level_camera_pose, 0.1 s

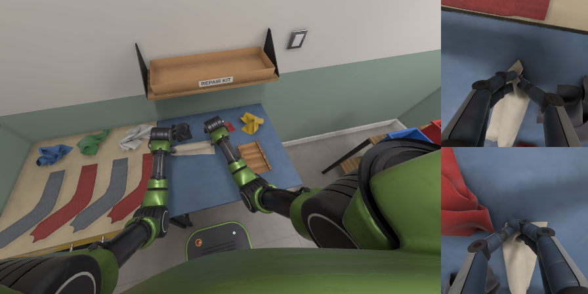R -41 793 523, 1 100 -3, 21 -4 -98, 0, tips 0 -6 145, 12 -2 144, -12 6 148. L -278 793 466, 1 100 -4, -29 4 96, 0, tips 0 10 145, 12 -4 147, -12 -5 146. Base. Camera 1604, 0 85 52, 100 0 0
R490698381501600497521496402000t500500500i500500500m500500500 L430698367501600496471504596000t500500500i500500500m500500500 B500500500

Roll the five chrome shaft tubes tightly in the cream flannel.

R490700382499600503521503402000t500524486i500486492m500475486 L430700367499600502471498596000t500474486i500520489m500519490
